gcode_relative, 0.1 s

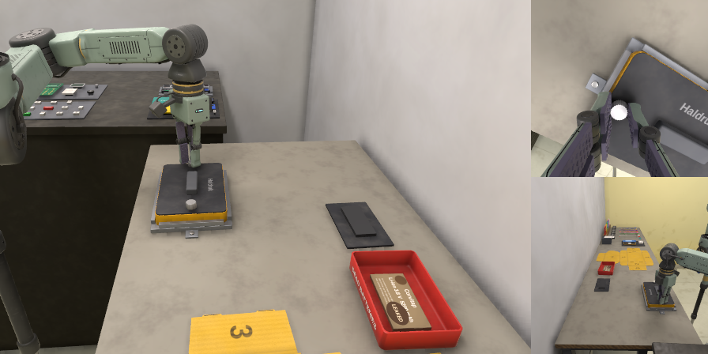R 536 210 61, 0 0 -100, 49 -87 0, 18. Base. Camera 566 -630 459, 14 87 -47, 99 -14 3

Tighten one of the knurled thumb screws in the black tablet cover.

G91 G1 X0.0 Y0.0 Z0.0 A0.0 B0.0 C-11.5 S14.1
